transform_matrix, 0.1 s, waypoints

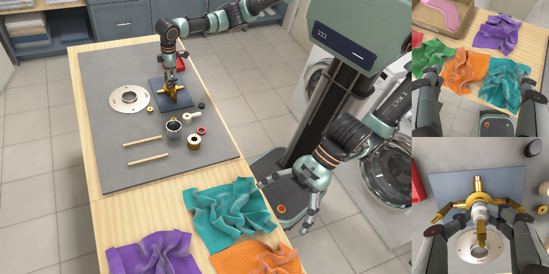R 461 -482 92, -1 3 -100, 33 95 2, 22, tips 0 -22 145, 12 19 146, -12 16 146. L 603 239 269, 58 0 -82, 0 -100 0, 126, tips 0 75 145, 12 -74 147, -12 -74 147. Base. Camera 994 346 933, -43 -46 -78, -78 62 7
right matrix: -0.946 0.325 -0.006 0.461 0.325 0.945 0.026 -0.482 0.014 0.023 -1.000 0.092; gripper: 0.022; thumb: 0.000 -0.022 0.145; index: 0.012 0.019 0.146; middle: -0.012 0.016 0.146
left matrix: 0.815 0.001 0.579 0.603 -0.001 -1.000 0.002 0.239 0.579 -0.002 -0.815 0.269; gripper: 0.126; thumb: 0.000 0.075 0.145; index: 0.012 -0.074 0.147; middle: -0.012 -0.074 0.147
base: 0.000 0.000 0.000

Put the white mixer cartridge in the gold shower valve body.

right matrix: -0.945 0.327 -0.001 0.461 0.327 0.945 0.018 -0.482 0.007 0.017 -1.000 0.092; gripper: 0.027; thumb: 0.000 -0.024 0.145; index: 0.012 0.022 0.146; middle: -0.012 0.020 0.146
left matrix: 0.820 0.001 0.572 0.603 -0.001 -1.000 0.004 0.239 0.572 -0.004 -0.820 0.270
